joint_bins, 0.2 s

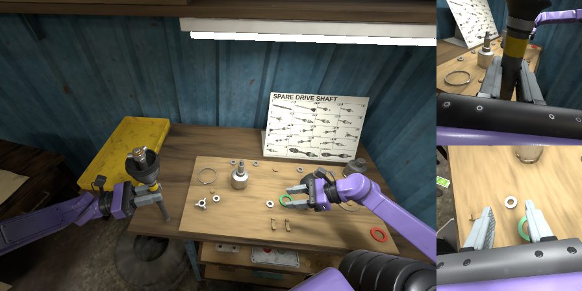R joints 118 130 44 115 99 65 -97, 351 -409 92, 50 61 -61, 78 -63 0, 46. L joints 92 33 48 83 55 -73 64, 491 11 191, -16 -99 1, -99 16 0, 25. Torso joints 834. Base. Head -23 45. Camera 124 -33 713, 65 -28 -71, -40 -92 0

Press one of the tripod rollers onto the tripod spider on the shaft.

131 127 122 125 129 125 126 126 128 128 128 129 128 128 128 39 128 128 128 128 128 128
